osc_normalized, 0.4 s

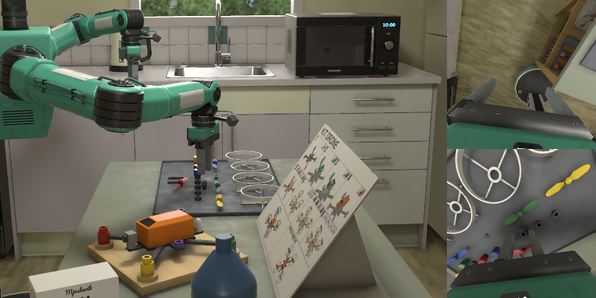R 536 -315 854, -1 0 -100, -59 -81 0, 31. L 417 277 1023, 0 0 -100, 0 -100 0, 110. Base. Camera 158 -2013 1341, 24 94 -24, 97 -25 -1

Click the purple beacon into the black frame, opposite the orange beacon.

[0.000, -0.004, -0.127, 0.000, 0.000, 0.000, 0.44, 0.000, 0.000, 0.000, 0.000, 0.000, 0.000, -1.00, 0.000, 0.000, 0.000]
